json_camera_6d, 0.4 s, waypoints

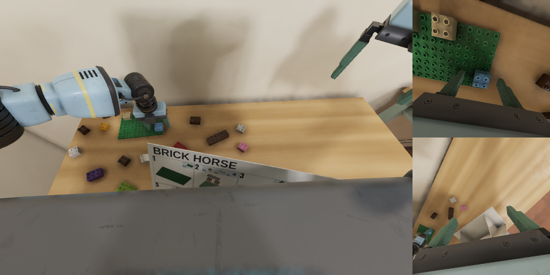R 324 -107 288, 0 49 87, 80 53 -30, 110. L -208 -51 631, 0 49 87, 99 -11 6, 73. Base. Head -3 60. Camera 549, 0 -50 -87
{"right": {"position": [0.324, -0.107, 0.288], "rotation": [0.605, -0.692, 0.393, 0.796, 0.527, -0.297], "gripper": 0.110}, "left": {"position": [-0.208, -0.051, 0.631], "rotation": [-0.122, -0.865, 0.486, 0.993, -0.105, 0.062], "gripper": 0.073}, "base": [0.000, 0.000, 0.000], "head": [-0.052, 1.052]}

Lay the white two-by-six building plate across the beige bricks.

{"right": {"position": [0.324, -0.107, 0.288], "rotation": [0.605, -0.692, 0.393, 0.796, 0.527, -0.297], "gripper": 0.110}, "left": {"position": [-0.208, -0.050, 0.631], "rotation": [-0.122, -0.861, 0.494, 0.992, -0.105, 0.063], "gripper": 0.110}, "base": [0.000, 0.000, 0.000], "head": [-0.052, 1.052]}
